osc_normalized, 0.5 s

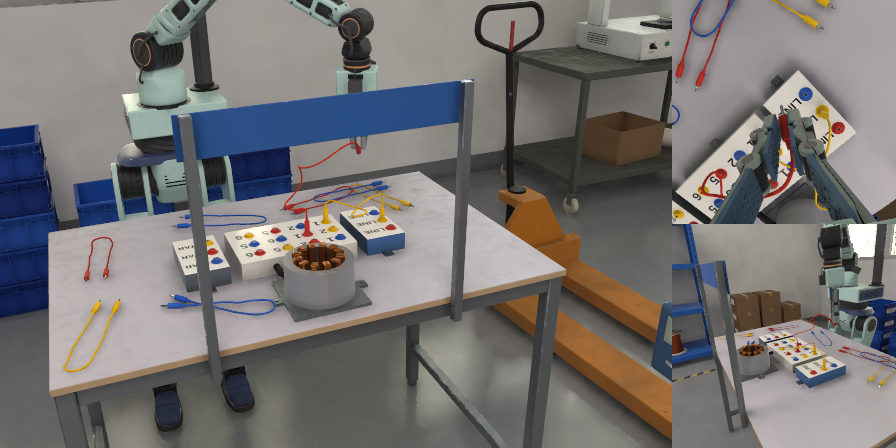R 472 408 1037, -7 3 -100, 48 88 0, 11. Base. Camera 1983 -203 1546, -86 31 -41, 35 94 -3

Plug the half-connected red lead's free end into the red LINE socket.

[0.299, 0.135, -0.016, -0.300, -0.684, 0.276, 1.00, 0.000, 0.000, 0.000]
